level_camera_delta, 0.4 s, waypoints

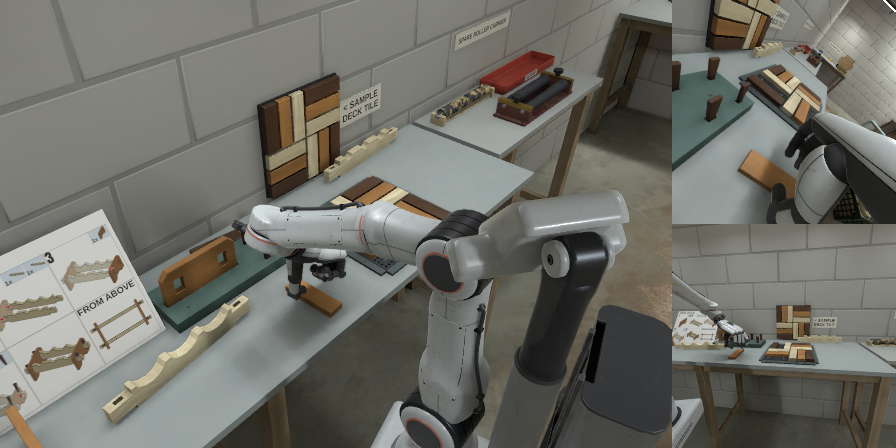R -61 893 929, 0 100 0, 63 0 78, 31, tips 22 30 158, 23 103 160, 9 62 106, -14 57 94, -30 55 85. Base. Camera 1787, 0 61 79, 100 1 0

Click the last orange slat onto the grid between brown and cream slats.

R491527503500501500501t500500500i500500500m500500500r500500499l500500500 B500500500
